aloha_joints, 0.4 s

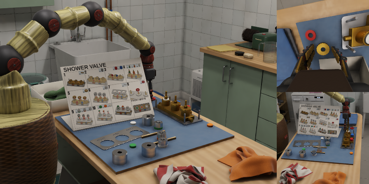R joints -19 56 19 51 0 54 20, 768 258 36, 1 0 -100, -1 -100 0, 68. Torso joints 329. Base. Camera -146 -1507 755, 42 85 -32, 90 -44 1
[-0.336, 0.971, 0.332, 0.889, -0.004, 0.937, 0.349, 0.51, 0.329, 0.000, 0.000, 0.000]

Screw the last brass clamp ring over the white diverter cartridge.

[-0.337, 0.974, 0.330, 0.887, -0.004, 0.939, 0.349, 0.31, 0.329, 0.000, 0.000, 0.000]
